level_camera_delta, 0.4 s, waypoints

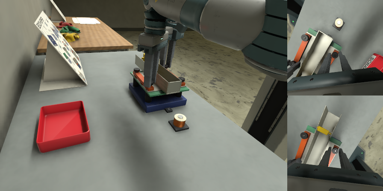R 116 262 709, 0 100 0, 75 0 67, 33. L 41 261 537, 0 100 0, -46 0 -89, 33. Base. Camera 1175, 4 51 86, 100 -7 0

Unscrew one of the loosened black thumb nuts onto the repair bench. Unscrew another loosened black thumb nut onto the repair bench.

R500499500500470500481 L500500500500470500478 B500500500
